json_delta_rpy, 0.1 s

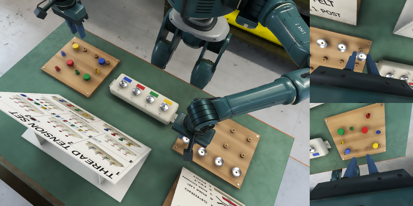R 404 -292 149, 0 0 -100, 1 -100 0, 30. L 513 233 63, -1 0 -100, 1 -100 0, 29. Base. Camera 733 225 706, -38 -21 -90, -53 85 3

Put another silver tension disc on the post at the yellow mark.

{"left": {"position": {"x": -8.3, "y": -16.2, "z": 11.7}, "grip": 0.20}}
